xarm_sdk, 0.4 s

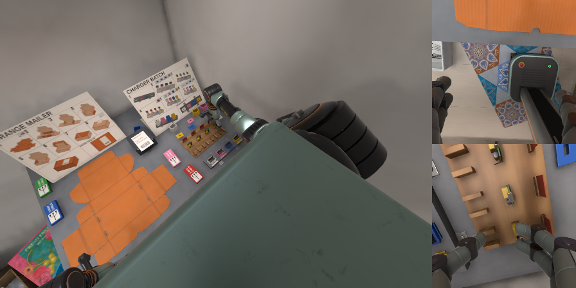R 512 -432 80, -1 -2 -100, 97 -23 -1, 36, tips 0 -31 146, 12 22 147, -12 21 146. L 250 269 141, 0 0 -100, 0 -100 0, 126, tips 0 75 145, 12 -74 147, -12 -74 147. Base. Camera 99 -47 816, 36 -35 -86, -69 -72 0
right.set_servo_cartesian([511.8, -431.8, 80.3, -179.6, 1.2, 76.9])
right.set_gripper_position(242)
right.move_thumb(0.0, -31.4, 146.0)
right.move_index(11.5, 21.8, 146.7)
right.move_middle(-11.5, 21.3, 146.3)
left.set_servo_cartesian([250.4, 269.2, 140.9, -180.0, 0.1, 0.0])
left.set_gripper_position(850)
left.move_thumb(0.0, 75.1, 145.4)
left.move_index(11.5, -74.1, 146.5)
left.move_middle(-11.5, -74.1, 146.5)
base.move(0.0, 0.0, 0.0)

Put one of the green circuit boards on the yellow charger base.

right.set_servo_cartesian([532.5, -456.7, 80.2, -180.0, 0.1, 90.0])
right.set_gripper_position(147)
right.move_thumb(0.0, -18.8, 144.1)
right.move_index(11.5, 16.8, 145.4)
right.move_middle(-11.5, 16.7, 145.2)
left.set_servo_cartesian([250.6, 269.2, 140.8, -180.0, 0.0, 0.0])
base.move(-0.1, 0.1, 0.0)
